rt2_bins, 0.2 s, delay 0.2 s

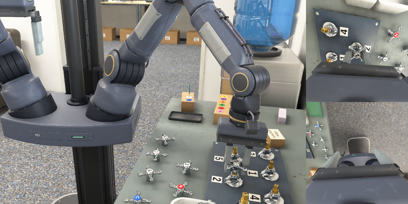R 377 6 347, 0 0 -100, 0 -100 0, 110. L 382 532 61, 7 -5 -100, -10 -99 5, 29. Camera 1037 386 495, -92 -8 -37, -9 100 0

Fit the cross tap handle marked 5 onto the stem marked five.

0 128 128 128 128 128 128 0 128 128 128 128 128 128 130
